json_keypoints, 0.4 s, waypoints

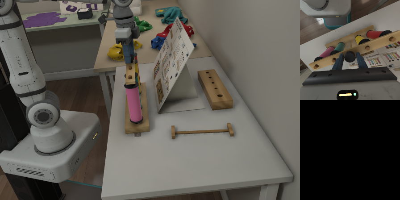R 346 205 228, 0 0 -100, -6 100 0, 40. Camera 734 -673 623, -30 80 -53, 95 29 -9
{"arm": {"points": [345.6, 205.0, 348.4, 347.7, 175.7, 228.3, 343.9, 235.2, 228.6]}}

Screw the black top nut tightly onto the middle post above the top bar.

{"arm": {"points": [345.3, 206.0, 349.1, 356.3, 184.3, 229.2, 335.0, 226.9, 229.0]}}
